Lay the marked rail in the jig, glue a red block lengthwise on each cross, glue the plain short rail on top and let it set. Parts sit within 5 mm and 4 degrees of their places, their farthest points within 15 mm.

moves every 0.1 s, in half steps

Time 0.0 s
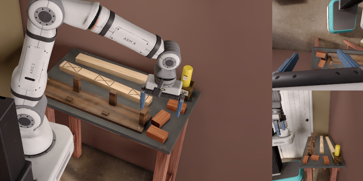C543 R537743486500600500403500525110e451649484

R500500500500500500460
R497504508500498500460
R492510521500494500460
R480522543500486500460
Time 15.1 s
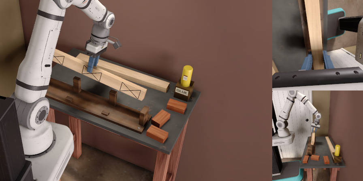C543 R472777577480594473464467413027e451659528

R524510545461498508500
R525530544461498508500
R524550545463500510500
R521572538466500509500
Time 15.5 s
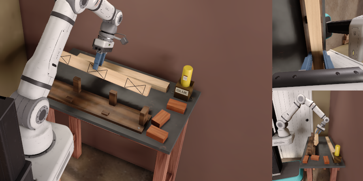C543 R477784586475582449468443424027e459676547

R518590533472500507500
R512596521482500504500
R506592512489500502500
R502570504
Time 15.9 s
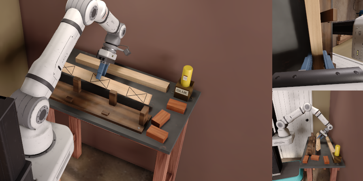C543 R479803590473574439469433432027e465696562

R500548503
R502520501
R501506498
hold
hold
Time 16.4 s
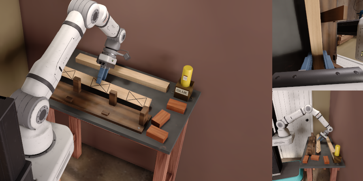C543 R479808590473575439469434432027e466701564

R500496500499500502500
hold
hold
R500508497498498499500
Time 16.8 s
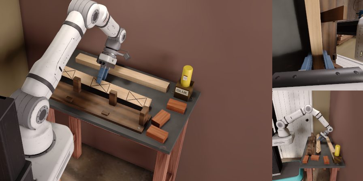C543 R479808590472574439470433432027e466701564

R498518496
R498520496498498499500
R498518499498500499529
hold
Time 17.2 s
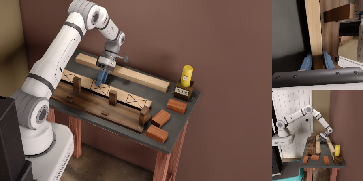C543 R479812589474574438470433432034e466703566

R500504500
hold
hold
hold
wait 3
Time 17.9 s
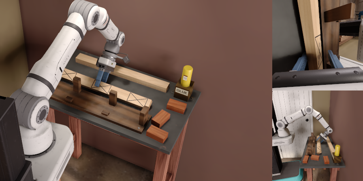C543 R479812589474574438470433433056e467704566

hold
R500498500
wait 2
R501498498508500499500
R503500500516502495504
R503502500526502489500
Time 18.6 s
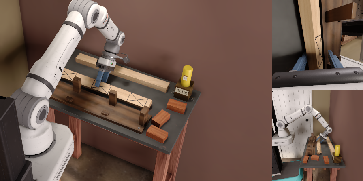C543 R479812589475579444468438428060e466701564

R504506501531500486508
R506508502536500485500
R506508502538500483503
R506508502538500483500
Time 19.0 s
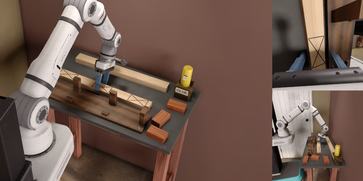C543 R480814590484592465462462416067e464690558

R506508505538500483500
R508508503539500482500
R508506503538500483500
R506506505534500485500
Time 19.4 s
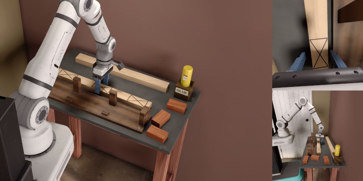C543 R482816590495599490459489409067e462681551

R507506508527500488503
R504504505516500492500
hold
hold
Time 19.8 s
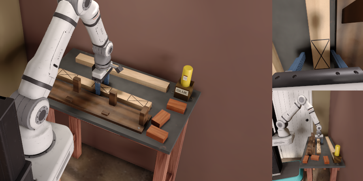C543 R482817591500600500459500409070e461678549

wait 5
R500500500
hold
hold
R500504497502500501495
R499508494502502501467
R499508494500502500500
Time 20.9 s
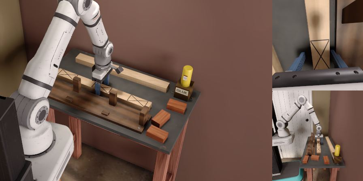C543 R482817591500600500459500409070e462678549

R500504497
hold
hold
hold
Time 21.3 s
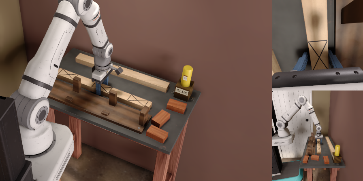C543 R482818590500600500458500409050e462679550

R500500500
hold
hold
hold
R500484500500500500490
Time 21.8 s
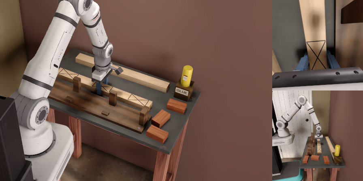C543 R482818590500600500458500409045e462679550

R500464500
R500432497
R496408489
R490394477501500498500
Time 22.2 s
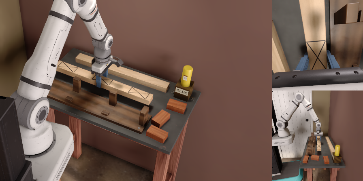C543 R482804589500600500458500409045e458671543

R483394460
R473406440500500497500
R465426424497498498500
R461460416497498498500
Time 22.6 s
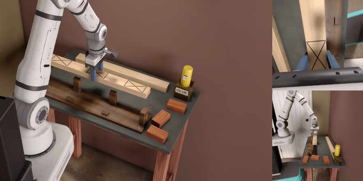C543 R476787577502600500459500409045e449658526

R463490420
R474516441498500499500
R485524466
R494520488
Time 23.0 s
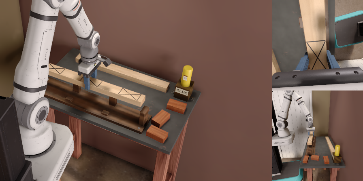C543 R472791566503600499459500409045e446655520

hold
R500498500
hold
hold
hold
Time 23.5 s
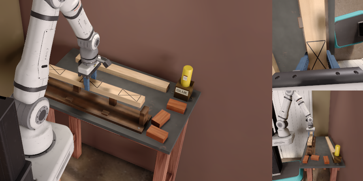C543 R471791566503600499459500409045e446655521

R500504500
R500512500
R500518500
R500516500
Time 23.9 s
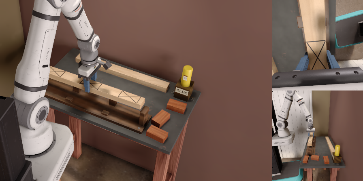C543 R472794566503600499459500409045e447656523

R497512500
R495508504502500501500
R495506504502500504500
R499508502
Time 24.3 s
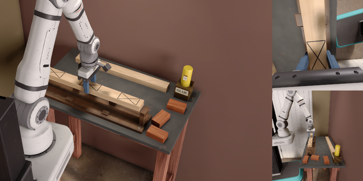C543 R471796567501600500459500409045e449657525

R503512500502500504500
R503518500
R503530500
R502542501
